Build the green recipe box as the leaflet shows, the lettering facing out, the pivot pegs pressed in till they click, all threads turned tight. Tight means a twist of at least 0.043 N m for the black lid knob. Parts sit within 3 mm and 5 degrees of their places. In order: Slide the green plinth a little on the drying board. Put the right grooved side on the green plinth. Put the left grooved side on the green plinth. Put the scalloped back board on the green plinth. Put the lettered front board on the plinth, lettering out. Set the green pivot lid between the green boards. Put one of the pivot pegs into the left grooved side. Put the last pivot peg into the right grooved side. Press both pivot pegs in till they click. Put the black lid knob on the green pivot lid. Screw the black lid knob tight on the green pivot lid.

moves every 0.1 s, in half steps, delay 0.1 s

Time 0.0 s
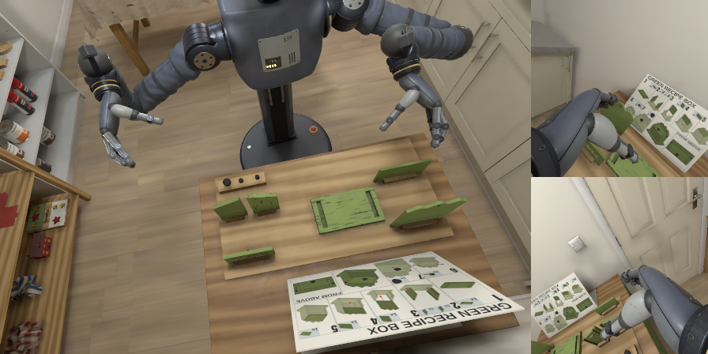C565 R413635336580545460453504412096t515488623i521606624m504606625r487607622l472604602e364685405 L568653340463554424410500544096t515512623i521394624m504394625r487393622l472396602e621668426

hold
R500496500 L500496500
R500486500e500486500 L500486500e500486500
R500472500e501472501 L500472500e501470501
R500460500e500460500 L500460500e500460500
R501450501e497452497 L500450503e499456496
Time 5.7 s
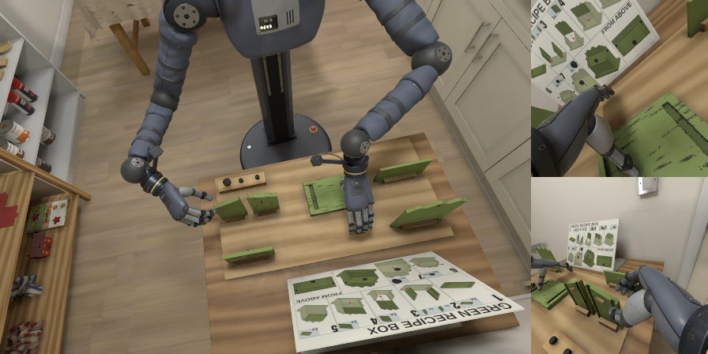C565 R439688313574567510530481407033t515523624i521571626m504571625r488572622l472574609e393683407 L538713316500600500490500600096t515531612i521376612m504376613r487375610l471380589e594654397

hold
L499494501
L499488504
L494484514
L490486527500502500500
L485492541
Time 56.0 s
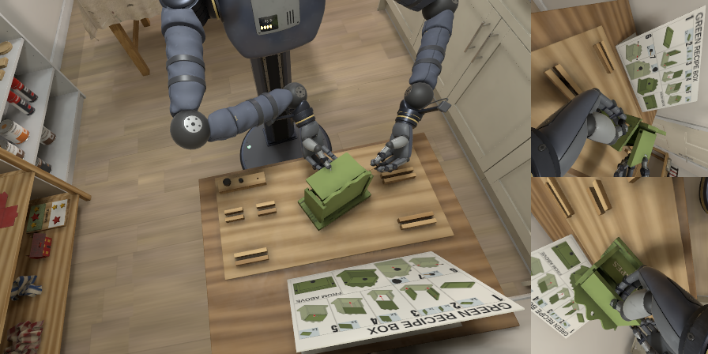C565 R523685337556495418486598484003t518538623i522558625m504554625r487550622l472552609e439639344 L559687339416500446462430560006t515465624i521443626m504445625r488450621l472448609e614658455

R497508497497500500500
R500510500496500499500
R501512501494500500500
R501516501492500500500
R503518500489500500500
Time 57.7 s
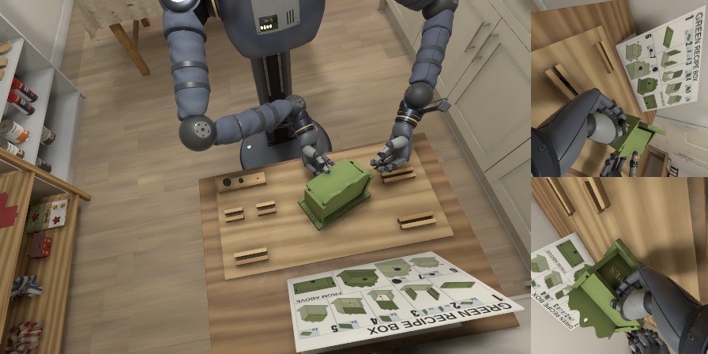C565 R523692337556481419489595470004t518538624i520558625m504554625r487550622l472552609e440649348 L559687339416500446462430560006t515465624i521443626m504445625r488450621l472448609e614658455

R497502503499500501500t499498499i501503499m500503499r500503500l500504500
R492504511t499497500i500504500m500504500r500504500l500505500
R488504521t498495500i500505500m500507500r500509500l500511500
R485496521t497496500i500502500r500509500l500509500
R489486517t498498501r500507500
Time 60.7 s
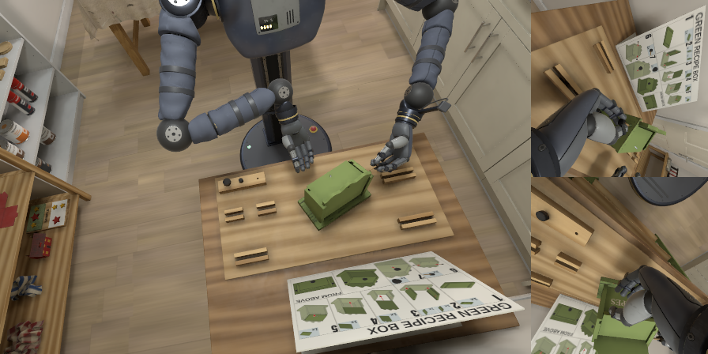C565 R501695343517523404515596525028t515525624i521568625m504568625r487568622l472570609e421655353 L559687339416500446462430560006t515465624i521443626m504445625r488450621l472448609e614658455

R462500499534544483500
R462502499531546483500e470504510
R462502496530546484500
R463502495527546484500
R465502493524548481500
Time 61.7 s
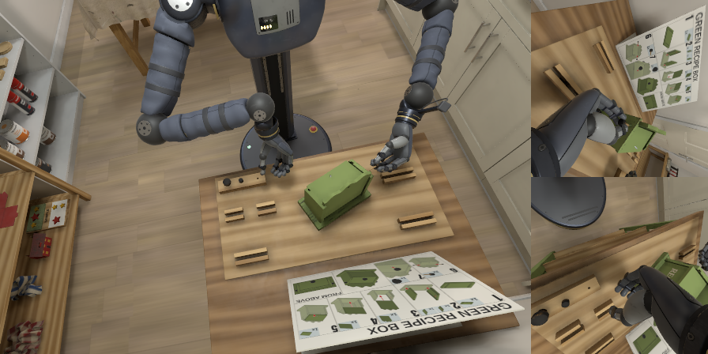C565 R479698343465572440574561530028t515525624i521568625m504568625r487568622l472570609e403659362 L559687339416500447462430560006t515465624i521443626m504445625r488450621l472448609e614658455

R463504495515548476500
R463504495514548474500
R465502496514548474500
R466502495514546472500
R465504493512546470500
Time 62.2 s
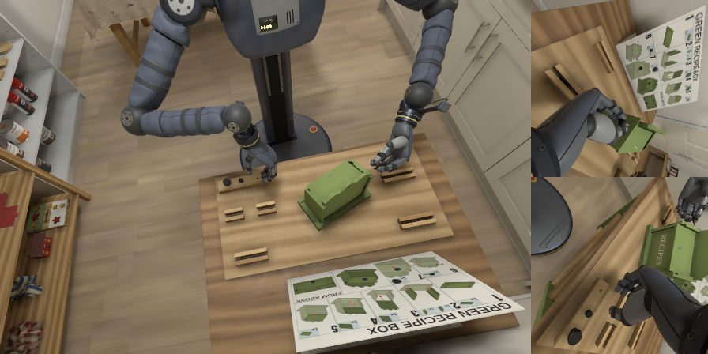C565 R470699343462587469592539499028t515525624i521568625m504568625r487568622l472570609e389658371 L559687339416500447462430560006t515465624i521443626m504445625r488450621l472448609e614658455

R462504496512546470500
R462504496511546469500
R462504496511544466500
R463506498511542466500
R469510498508536472500
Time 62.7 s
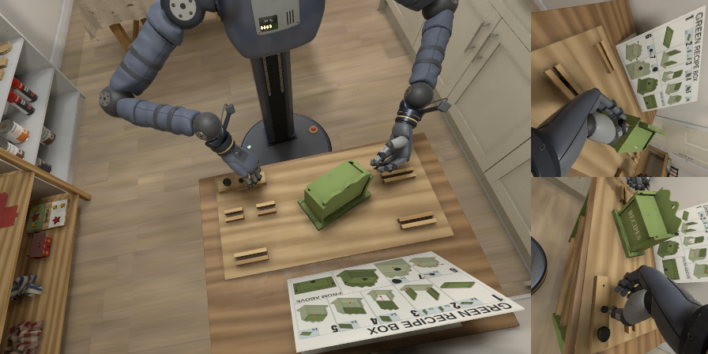C565 R460701342483598493591513462028t515525624i521568625m504568625r487568622l472570609e373652385 L559687339415500447462430560006t515465624i521443626m504445625r488450621l472448609e614658455

R476518499507528479500
R486524500504516487500
R494524500501508493500
R497516500
hold
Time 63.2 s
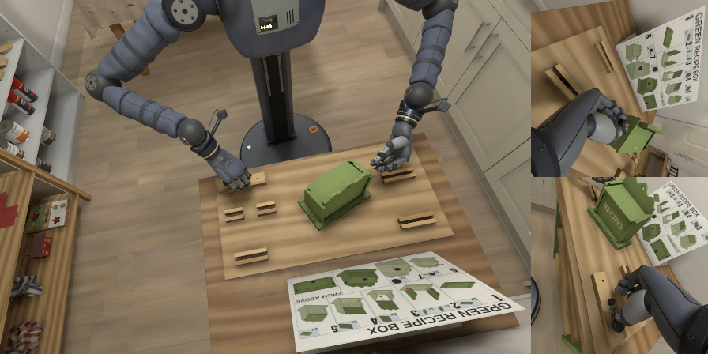C565 R456706342500600500582500443028t515525624i521568625m504568625r487568622l472570609e366646393 L559687339416500446462430560006t515465624i521443626m504445625r488450621l472448609e614658455

R500502500
hold
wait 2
R500506500t500506500i500496500m500495500r500495500l500495500
R500512500
R499518501t500506500i500496500m500495500r500495500l501494500
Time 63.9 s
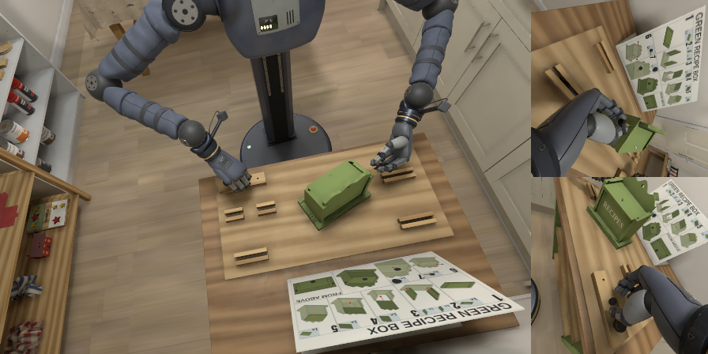C565 R455707342500600500582500442026t515527625i521568625m504567625r487567622l472569609e366647394 L559687339416500446462430560006t515465624i521443626m504445625r488450621l472448609e614658455

R500522500t500505500i500496500m500495500r500495500l501494500
R500516500t500505500i500496500m500495500r500495500l500494500
Rt500505500i500496500m500495500r500495500l500494500
Rt500505500i500495500m500495500r500495500l500494500
Rt500500499i501500500m500495500r500494500l500494500
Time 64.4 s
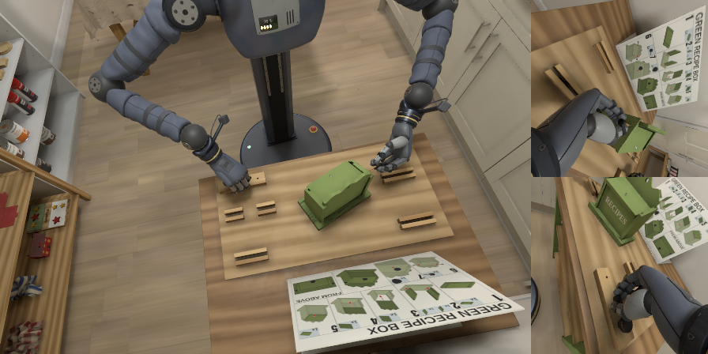C565 R455711342500600500582500442010t515535625i521561625m504559625r487559622l472559609e367649394 L559687339416500446462430560006t515465624i521443626m504445625r488450621l472448609e614658455

Rt500505498i500498499m501499499l500498500
Rt501514495i500494498m501498498
Rt502518494i499491497m501497498
Rm500496498
Ri499491497
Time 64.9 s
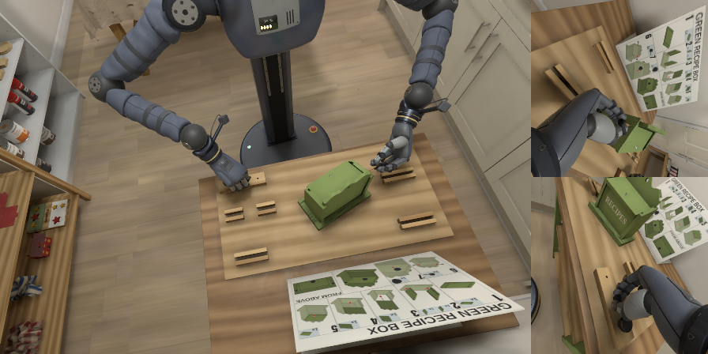C565 R455711342500600500582500442006t515537624i521560625m504557625r487553622l472555609e367649394 L559687339416500446462430560006t515465624i521443626m504445625r488450621l472448609e614658455

hold
Rt503515495
hold
hold
Rt502515495
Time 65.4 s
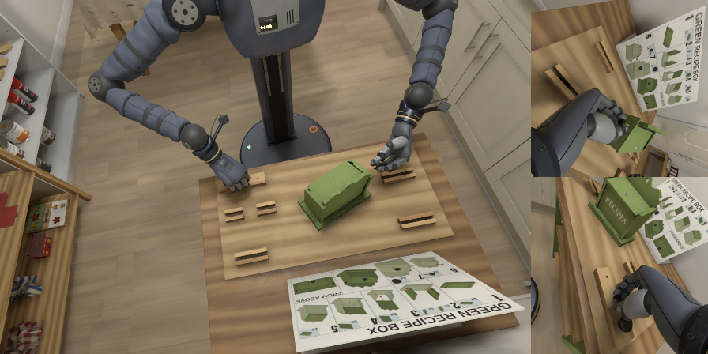C565 R455711342500600500582500442006t516538624i521560625m504557625r487553622l472555610e367649394 L559687339416500446462430560006t515465624i521443626m504445625r488450621l472448609e614658455

hold
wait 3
R501492499
R501482499
R501470499501502499500
R504460496504502496500
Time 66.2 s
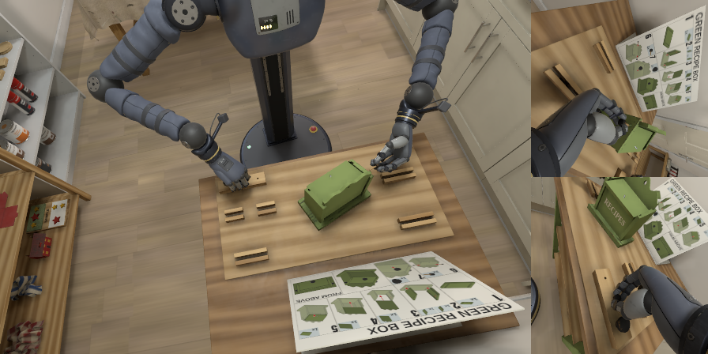C565 R455708342500600500582500442006t516538624i521561625m504557625r487553622l472555610e366648394 L559687339416500446462430560006t515465624i521443626m504445625r488450621l472448609e614658455

R515462484511504489500
R525468471521508481500
R538476459532512473500
R548482449539514466500
R550484446541516464500
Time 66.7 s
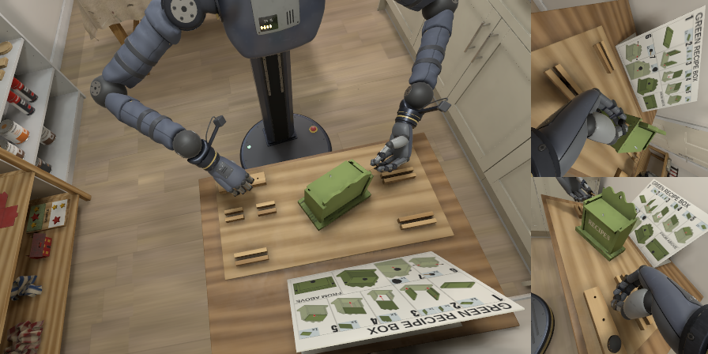C565 R463699336518597519577498436006t516538624i521561625m504557625r487553622l472555610e369649389 L559687339416500446462430560006t515465624i521443626m504445625r488450621l472448609e614658455

R550484449541516464500
R552486450539516463500
R552488447541516461500
R552488447543516461500
R555488447543518461500
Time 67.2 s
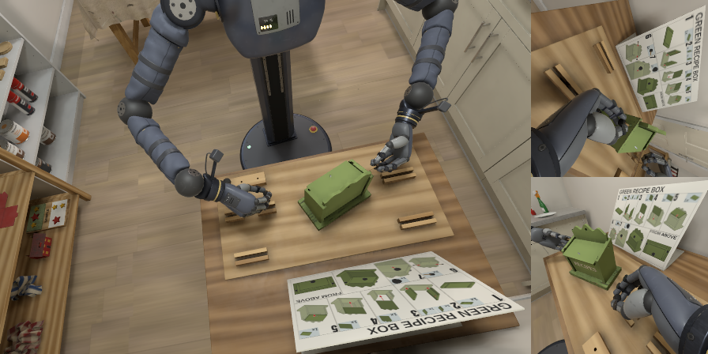C565 R478694322553571547566500425006t516538624i521561625m504557625r487553622l472555610e384662380 L559687339416500446462430560006t515465624i521443626m504445625r488450621l472448609e614658455

R556488448542518463500
R553490451542516463500
R553490451541516464500
R553492454539516466500
R552492461536514468500
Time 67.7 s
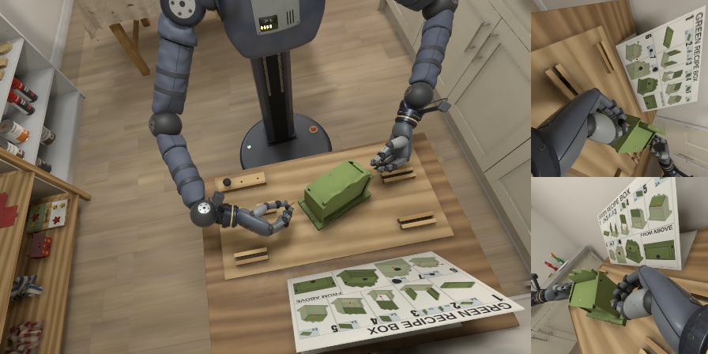C565 R494690309578526557556510418006t516538624i521561625m504557625r487553622l472555610e404671373 L559687339416500446462430560006t515465624i521443626m504445625r488450621l472448609e614658455

R549494473529512473500
R538496487520508483500
R525498500510504493500
R513498504503502497500
R506500503
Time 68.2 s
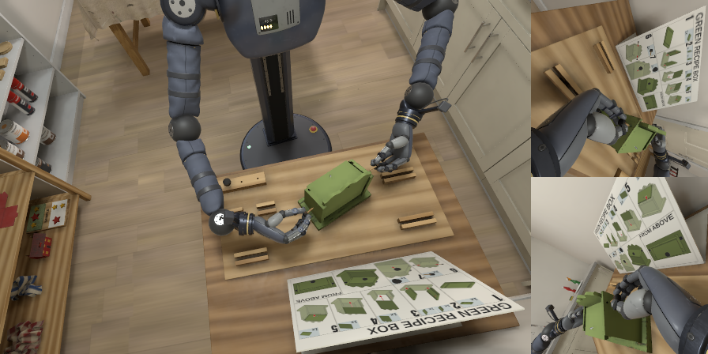C565 R505687304584500554553517417006t516538624i521561625m504557625r487553622l472555610e418675371 L559687339416500446462430560006t515465624i521443626m504445625r488450621l472448609e614658455

hold
hold
hold
R500500503500504500500 L497500500501500499500
R501500507500510500500 L496498499504498496500
R503500511499514501500 L493498496504498493500
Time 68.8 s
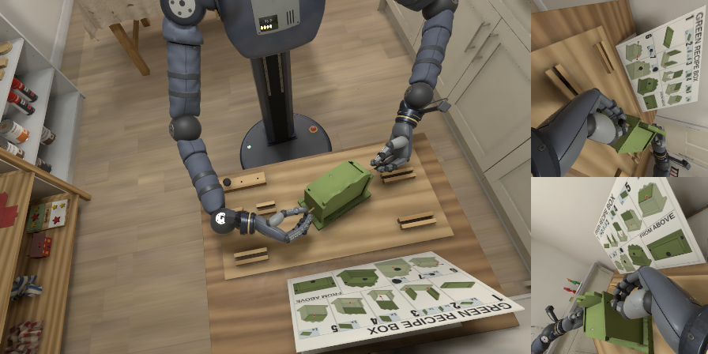C565 R505687305585500552552517416006t516538624i521561625m504557625r487553622l472555610e418676372 L559687339416501446462430560006t515465624i521443626m504445625r488450621l472448609e614658455

R503498511499514501500e475508523 L493498496504498493500
R506498508500512500500 L493498496503498494500
R507498507500508500500 L494498494501498496500
R507498507500504500500 L493500496
R506500506 L493500496501500499500
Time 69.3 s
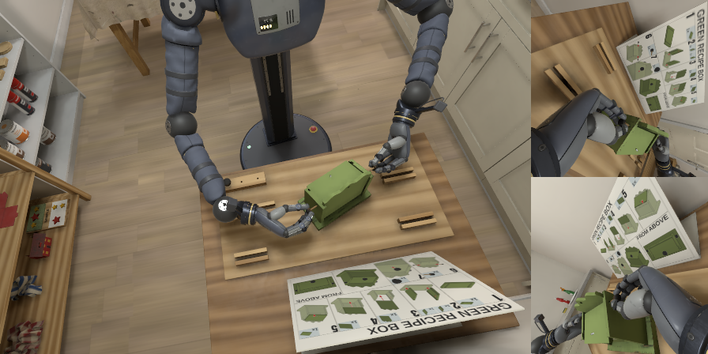C565 R507687307590501543542517411006t516538624i521561625m504557625r487553622l472555610e414678377 L557687337417507445457430557006t515465624i521443626m504445625r488450621l472448609e612661454

R507500504 L493500496
R506500503 L494498497
R503500503 L496500499
hold
L500500500
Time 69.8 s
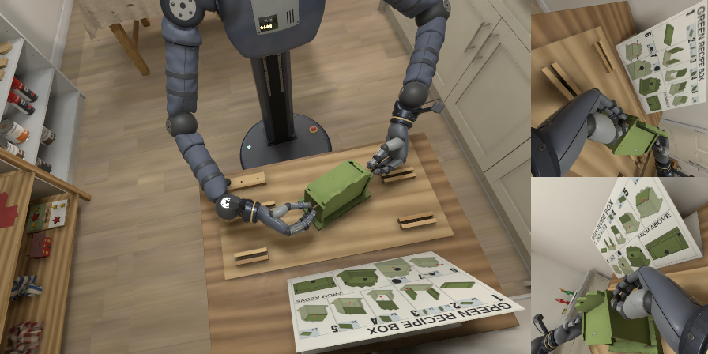C565 R508687308591501542542517411006t516538624i521561625m504557625r487553622l472555610e414679378 L556687337417508445456430556006t515465624i521443626m504445625r488450621l472448609e611663453

hold
Lt503485495
hold
hold
R503500500 L499500499t502485495
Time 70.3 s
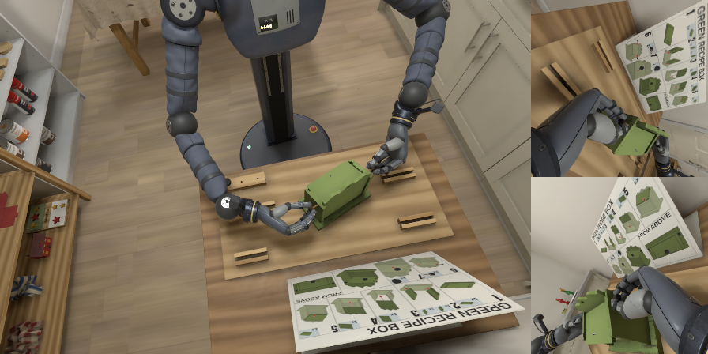C565 R508687308591501542542517411006t516538624i521561625m504557625r487553622l472555610e414679378 L556687337417508445456430556006t515465624i521443626m504445625r488450621l472448609e611663453

R506500503 L496500496
R509500506 L491500494t501485495
R510500507 L490500496
R509500506 L490498496
hold
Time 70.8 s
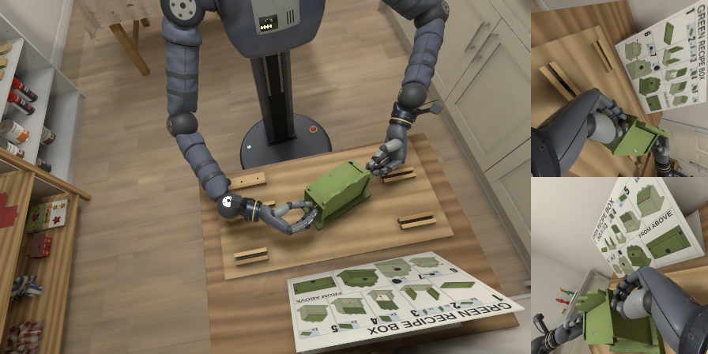C565 R509687308591501542542517411006t516538624i521561625m504557625r487553622l472555610e414679378 L555687336417508445456430556006t515465624i521443626m504445625r488450621l472448609e610664452

R503500503 L493500496
hold
hold
hold
L496498499
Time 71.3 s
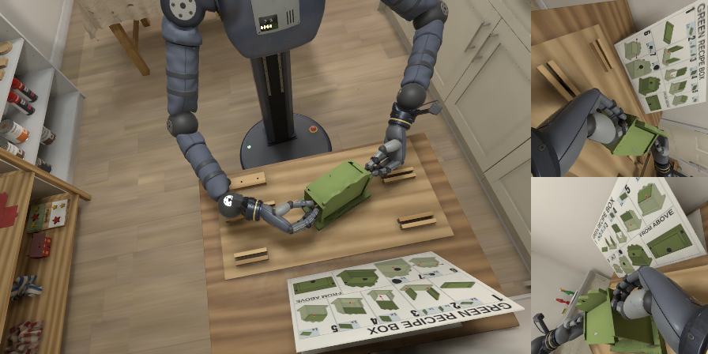C565 R510687309591501542542517411006t516538624i521561625m504557625r487553622l472555610e414679378 L554687336417508445456430556006t515465624i521443626m504445625r488450621l472448609e609665452

R504500501 L494498497
R506500503 L493500496
L493500496
R504500504 L494500497
L494500497
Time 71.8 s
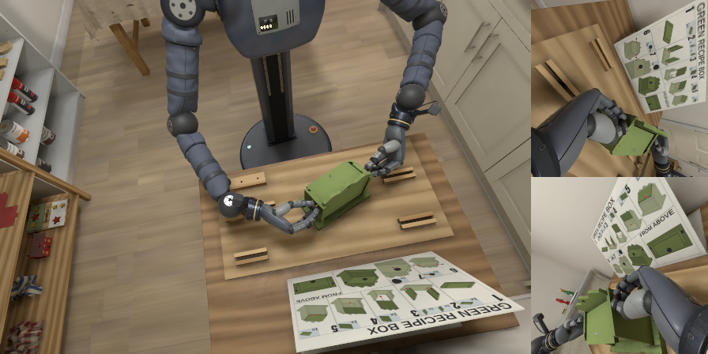C565 R510687309591501542541517411005t516538624i521561625m504556625r487553622l472555610e414679378 L554687335417508445456430556006t515465624i521443626m504445625r488450621l472448609e609665451

hold
hold
R503500503501500501500t501507498i500495499m500498499 L496500499t501492498i500506498m500502499
R501500501t500499500i500499500m500499500 L497500500499500499500t500499500i500501500m500501500
R499500499t500498500i500501500m500502500r500502500l500502500 L501500501500500500500t500501500i500498500m500498500r500498500l500498500
R493500496t500497500i500503500m500503500r500503500l500503500 L506500506t500502500i499497500m500497500r500497500l500497500
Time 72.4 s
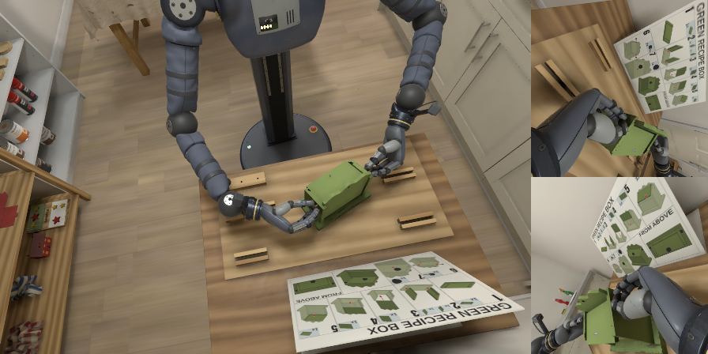C565 R510687309591501542541518411007t516538624i521562626m504557625r487553622l472555610e414679378 L554687335417508445456431557007t515466624i521443626m504445625r488450621l472448609e609665452

R486500492499500499500t500497500i500504500m500504500r500504500l500504500 L514500508t500503500i499496500m500496500r500495500l500495500
R480500489r500503500l500503500 L519498513t500504500m500496500r500496500l500496500
R482502496t500497500i500499500m500502500r500508500l500507500 L510496515t500502500i500496500r500494500l500494500
R486502503t499498500i500497500 L500494517t501500500i501498499m500498500r500492500l500493500
R490504510t499498500m500501500r500504500 L493492516t500499500i501500499l500493500
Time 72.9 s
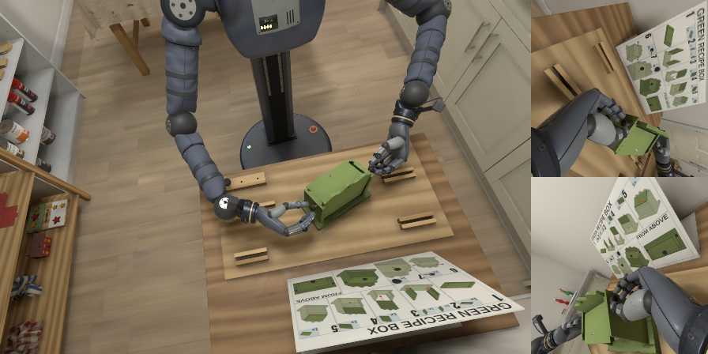C565 R506687307591501542541517411015t516533624i521565626m504561625r487559622l472561610e413679378 L557687338417508445456430556016t515470624i520437627m504439625r488444621l472442609e611662454

R493502513 L490494513t500499500m500499500l500496500
R500502511 L489498506
R506502508 L490498499
R509500506 L491500494
R511500508i500500499 L489500494
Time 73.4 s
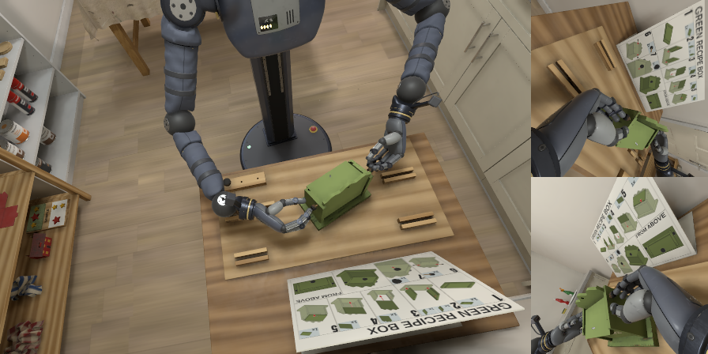C565 R505688310591501542541517410016t515531624i521563626m504562625r487563622l472565610e411680380 L555686340417508445456430556016t515469624i521438625m504438625r488438621l472435609e611663456

R514500511 L484498493
R519500513 L480498492
R520500514500496500500 L479498490
R520500514i500500501 L477500489
R520500517 L476498490i500496502
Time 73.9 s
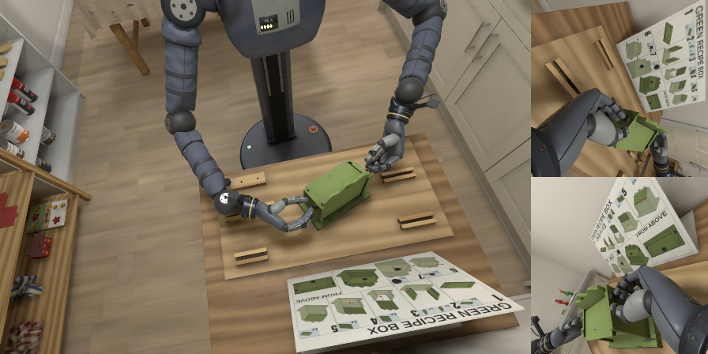C565 R507688310591501541540517410015t515531624i521561624m504562625r487563622l472565610e412680381 L554686339418509444455430556015t515469624i521440624m504438625r488438621l472435609e609665455

R520500517i500502502 L479496493
L479496493i500494502
Ri500504502
Li500493503
Ri500505502 Li500492503
